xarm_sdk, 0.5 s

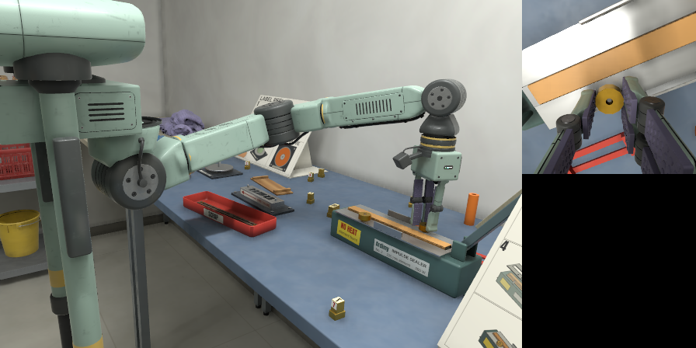R 730 -317 949, 0 0 -100, 41 91 0, 24. Base. Camera 17 -745 1246, 55 79 -27, 82 -56 2
arm.set_servo_cartesian([729.5, -316.8, 949.3, -179.8, 0.1, 156.0])
arm.set_gripper_position(171)
base.move(0.0, 0.0, 0.0)

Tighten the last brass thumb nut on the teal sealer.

arm.set_servo_cartesian([729.6, -316.9, 949.4, -179.8, 0.1, 126.4])
arm.set_gripper_position(115)
base.move(-0.1, 0.1, 0.0)
